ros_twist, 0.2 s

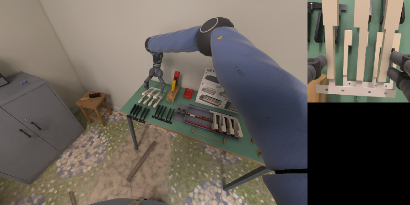R 869 150 140, -28 5 -96, 21 98 -1, 105, tips 0 -66 176, 15 61 178, -15 61 178. Base. Camera 131 7 705, 71 14 -69, 19 -98 -1

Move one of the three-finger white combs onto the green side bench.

twist: {linear: {x: 0.038, y: 0.064, z: -0.171}, angular: {x: 0.03, y: 0.09, z: 0.00}}
gripper: {position: 0.090}
thumb: {thumb_x: 0.000, thumb_y: 0.000, thumb_z: 0.000}
index: {index_x: 0.000, index_y: 0.000, index_z: 0.000}
middle: {middle_x: 0.000, middle_y: 0.000, middle_z: 0.000}
cmd_vel: {linear: {x: 0.000, y: 0.000}, angular: {z: 0.00}}
